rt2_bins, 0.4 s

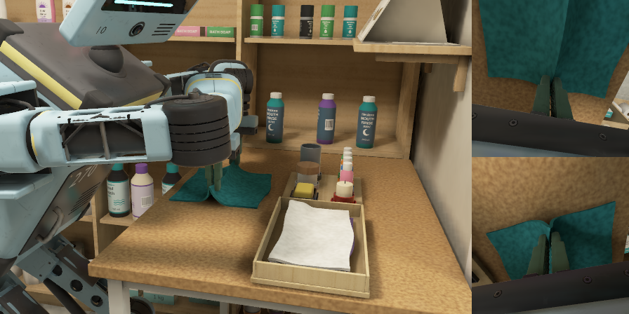R 359 86 42, 0 8 -100, -100 1 0, 6. L 361 291 43, 0 -10 -100, -100 1 -1, 4. Base. Camera 620 -892 397, -20 94 -27, 98 22 2

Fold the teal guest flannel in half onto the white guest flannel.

0 129 125 169 128 128 130 238 129 125 169 130 128 130 252 128 128 128
